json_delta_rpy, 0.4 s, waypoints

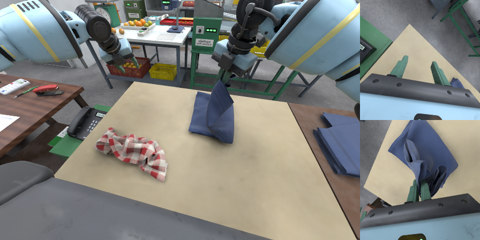R 606 -38 199, 9 15 -98, -56 -81 -17, 7. L 690 366 173, 49 1 -87, 42 -88 23, 60. Base. Camera 210 17 443, 63 14 -77, 22 -98 0

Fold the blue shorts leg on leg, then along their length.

{"right": {"position": {"x": -0.1, "y": 4.6, "z": -3.4}, "rotation": {"roll": -0.2, "pitch": 0.0, "yaw": 0.5}, "grip": 0.04}, "left": {"position": {"x": -0.3, "y": 0.0, "z": 0.2}}, "base": {"forward": -0.5, "left": 0.0, "turn_left": 0.0}}
